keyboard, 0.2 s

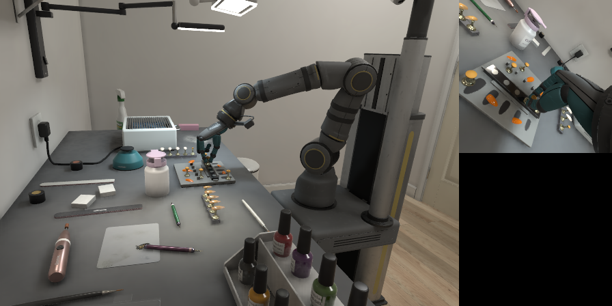R -53 306 863, -4 100 -1, -96 -4 -28, 0, tips 13 31 105, 14 46 106, 5 36 60. Base. Camera 1093, 1 31 95, 100 -4 0

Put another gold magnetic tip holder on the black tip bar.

> index 0 1 0
